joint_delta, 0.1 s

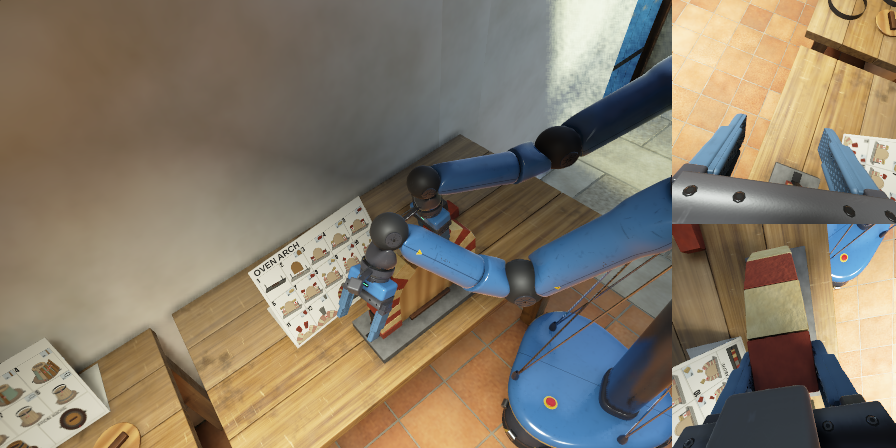R joints -44 59 39 -4 -107 156, 533 199 312, -7 -16 -98, -92 40 0, 59. L joints 25 34 96 -28 -106 -140, 562 547 389, 12 55 -83, 98 -21 0, 78. Torso joints 815. Base. Camera 265 864 1194, 45 -50 -74, -84 -52 -16

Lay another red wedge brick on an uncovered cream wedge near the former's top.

R500499502500498500519 B500500500
